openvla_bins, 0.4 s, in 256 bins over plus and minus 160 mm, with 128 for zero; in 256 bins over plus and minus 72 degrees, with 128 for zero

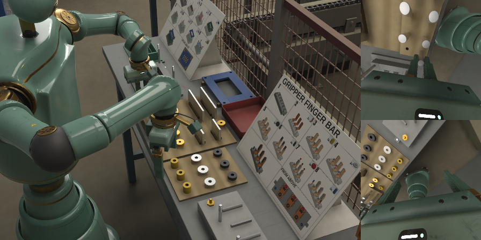R -36 100 1220, 2 80 61, -26 59 -77, 110. L -136 -93 1703, 3 79 61, -94 23 -25, 15. Base. Camera 1041, -2 -79 -61

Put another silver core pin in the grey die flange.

128 128 128 128 128 128 255 129 116 120 128 128 128 0 128 128 128
